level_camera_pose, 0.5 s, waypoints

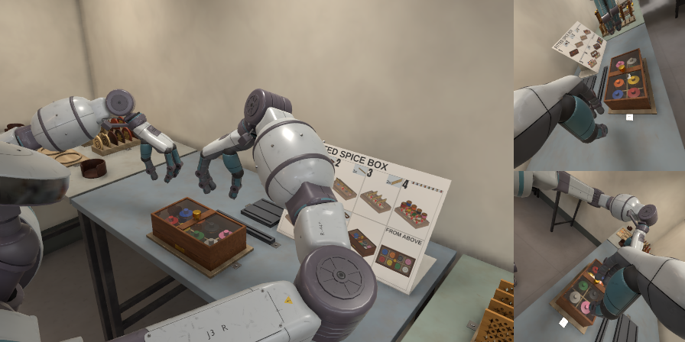R -89 488 922, -2 100 1, -87 -2 49, 50, tips 22 23 153, 34 93 155, 9 93 155. L -298 567 1157, 0 100 0, -98 0 20, 25, tips 21 -35 153, 30 -80 155, 6 -80 155. Base. Camera 1511, 0 43 90, 100 -1 0
R478622480498600501413498549050t500500500i500500500m500500500 L426642539500600500402500520025t500500500i500500500m500500500 B500500500

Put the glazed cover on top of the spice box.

R494624465499600500413499549051t500499500i500499500 L425642539500600500402500520024i500499500
